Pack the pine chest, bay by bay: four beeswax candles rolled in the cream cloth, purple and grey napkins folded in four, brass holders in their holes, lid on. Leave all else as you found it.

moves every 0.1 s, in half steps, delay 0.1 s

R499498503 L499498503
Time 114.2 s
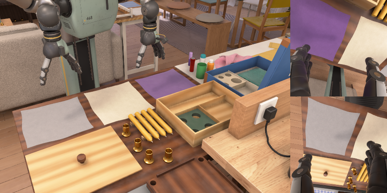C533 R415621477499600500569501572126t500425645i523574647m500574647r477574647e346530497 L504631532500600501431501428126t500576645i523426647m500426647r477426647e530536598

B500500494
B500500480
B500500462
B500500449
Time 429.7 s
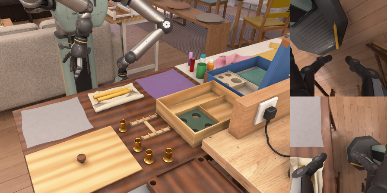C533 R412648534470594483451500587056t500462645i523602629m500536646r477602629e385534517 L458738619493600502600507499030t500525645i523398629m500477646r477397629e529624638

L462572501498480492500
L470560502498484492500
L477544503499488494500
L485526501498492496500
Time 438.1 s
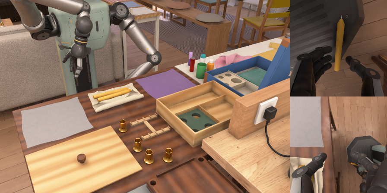C533 R412648534470594483451500587056t500462645i523602629m500536646r477602629e369549529 L450792619500600500599500516032t500526645i523476646m500476646r477476646e513675633

L498508501
L498508501
L500508500
L500510500
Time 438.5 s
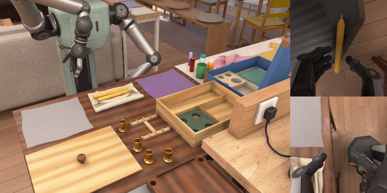C533 R412648534470594483451500587056t500462645i523602629m500536646r477602629e369549529 L449794619500600501599500516032t500526645i523476646m500476646r477476646e512676633

L498510501498502501500
L498510501
L500510500
L498508501
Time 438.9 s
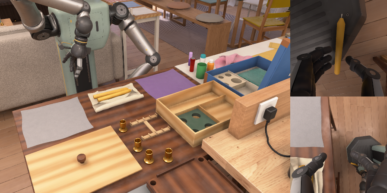C533 R412648534470594483451500587056t500462645i523602629m500536646r477602629e369549529 L449796619500600500599500515032t500526645i523476646m500476646r477476646e512677633

L498508501
L498508501
L500506500499500498500
L500506500
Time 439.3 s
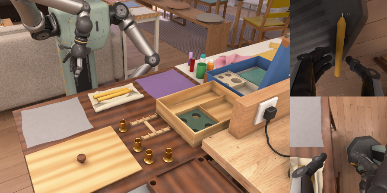C533 R412648534470594483451500587056t500462645i523602629m500536646r477602629e369549529 L449798619499600500599501515032t500526645i523476646m500476646r477476646e510678633

L500504500
L500502500
L500502500
hold
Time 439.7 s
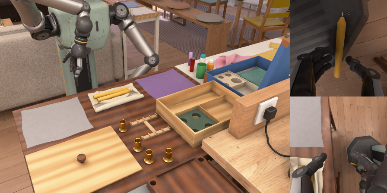C533 R412648534470594483451500587056t500462645i523602629m500536646r477602629e369549529 L449800619500600500599500515032t500526645i523476646m500476646r477476646e510678633

L500502500
hold
hold
hold
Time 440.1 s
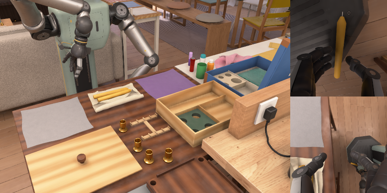C533 R412648534470594483451500587056t500462645i523602629m500536646r477602629e369549529 L449800619500600500599500515032t500526645i523476646m500476646r477476646e509678633

hold
L498502501
L498506501
L500510500
L500512500
L499512503
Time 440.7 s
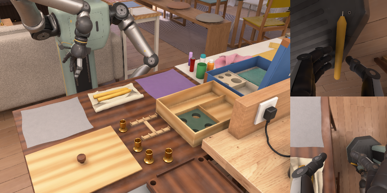C533 R412648534470594483451500587056t500462645i523602629m500536646r477602629e369549529 L449802619500600500599500515032t500526645i523476646m500476646r477476646e509679633

L499514503
L500512500
L500508500
hold
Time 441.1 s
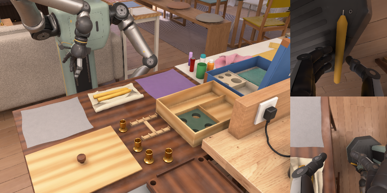C533 R412648534470594483451500587056t500462645i523602629m500536646r477602629e369549529 L449804619500600500599500515032t500526645i523476646m500476646r477476646e507680633

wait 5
Lt500497500i500503500m500503500r500503500
Lt500495500i500505500m500504500r500504500
Lm500504500r500504500
Lt500495500i500505500m500504500r500504500
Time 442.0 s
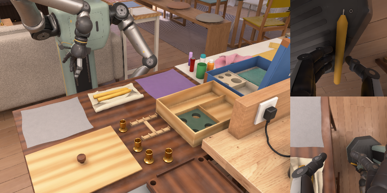C533 R412648534470594483451500587056t500462645i523602629m500536646r477602629e369549529 L449805619500600500599500515029t500524645i523478646m500478646r477478646e507680633

Lt500495500i500505500m500504500r500504500
Lt500495500i500505500m500504500r500504500
Lt500495500i500505500m500504500r500504500
Lt500501500i500500499m500504500r500504500
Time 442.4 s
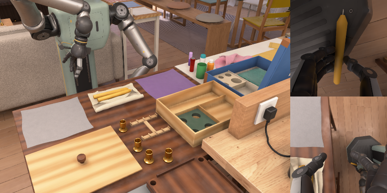C533 R412648534470594483451500587056t500462645i523602629m500536646r477602629e369549529 L449805619500600500599500515019t500519645i523483647m500482646r477483646e507680633

Li500499500m500505500r500504500
Lt500497499i500502500m500501500r500500499
Lt500491497i500504499m500501499r500501499
Lt500487496i500507499m500502499r500502499
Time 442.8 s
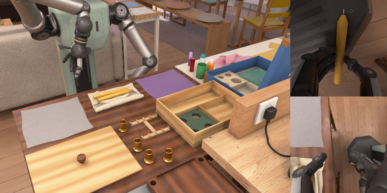C533 R412648534470594483451500587056t500462645i523602629m500536646r477602629e369549529 L449805619500600500599500515017t500520645i523484647m500485647r477485646e507680633

Lt500487495i500506498m500504498r500504499
Lt500489496i500507498m500505498r500505499
hold
hold
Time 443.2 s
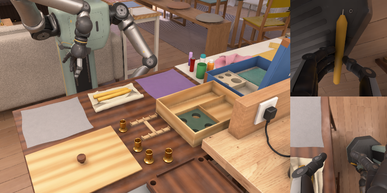C533 R412648534470594483451500587056t500462645i523602629m500536646r477602629e369549529 L449805619500600500599500515015t500517645i523484647m500484646r477484646e507680633

Lr500505498
L500498500
L500494500
L500488500
L500484500
L501480502e512490494
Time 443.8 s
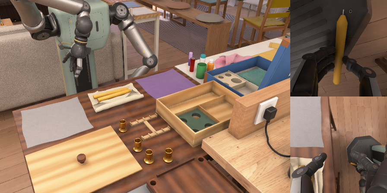C533 R412648534470594483451500587056t500462645i523602629m500536646r477602629e369549529 L449804619500600500599500515015t500517645i523484647m500484646r477484646e507680633

L501478502
L498478501
L498482501
L500488500
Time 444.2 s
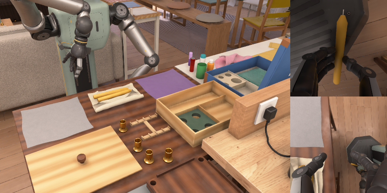C533 R412648534470594483451500587056t500462645i523602629m500536646r477602629e369549529 L449799619500600500599500515015t500517645i523484647m500484646r477484646e510678632

L500492500
hold
hold
hold
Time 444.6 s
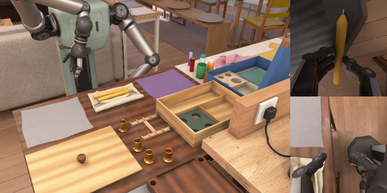C533 R412648534470594483451500587056t500462645i523602629m500536646r477602629e369549529 L449798619500600500599500515015t500517645i523484647m500484646r477484646e511677633

L498496501
R498500501 L498492501
Re508494494 L500488500e500488500
Re512490492 L500482500e499480498
Re514488488 L498478501e499476498
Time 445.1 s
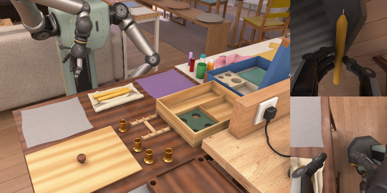C533 R412648534470594483451500587056t500462645i523602629m500536646r477602629e369549528 L449797619500600500599500515015t500517645i523484647m500484646r477484646e511676633

Re514490488 L501474502e500474500
R499500503e516486487 L500468500e500468500
Re518484486 L500466500e500466500
Re519484484 L498462501t500490497i500508497e500462500
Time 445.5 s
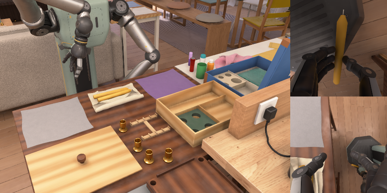C533 R412648534470594483451500587056t500462645i523602629m500536646r477602629e372546526 L449791619500600500599500515015t500517645i523484647m500484646r477484646e511670633

Re519484484 L498460501e500460500
Re519484484 L498458501e502458499
Re520482486 L500456500e502456499
Re520484486 L501456502e502458499
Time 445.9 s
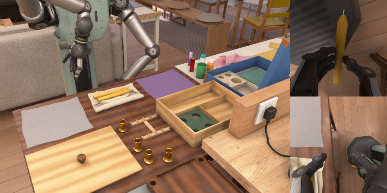C533 R412648534470594483451500587056t500462645i523602629m500536646r477602629e376542523 L449782619500600500599500515015t500517645i523485647m500484646r477484646e511662633

Re520484486 L500456500e502458499
Re520484486 L500458500e500458500
Re520486487 L500462500e498460501
R499498503e519486488 L498464501e497462499
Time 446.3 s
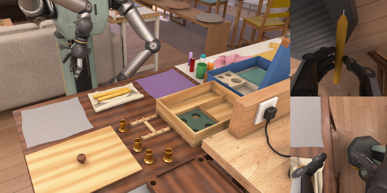C533 R412648534470594483451500587056t500462645i523602629m500536646r477602629e380538520 L449772619500600500599500515015t500517645i523485647m500484646r477484646e511653633

Re515490490 L498468501e499468498
Re512492492 L498470501e502472499
R496498502e508492494 L500476500e502476499
R496496502e506492495 L501480502e500480500
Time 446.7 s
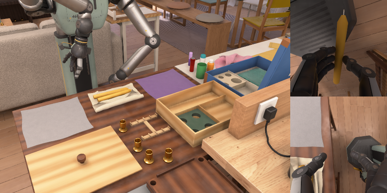C533 R412648534470594483451500587056t500462645i523602629m500536646r477602629e384535518 L449766619500600500599500515015t500517645i523485647m500484646r477484646e511645632

Re505496497 L499486503e500486500
L498492501
hold
hold
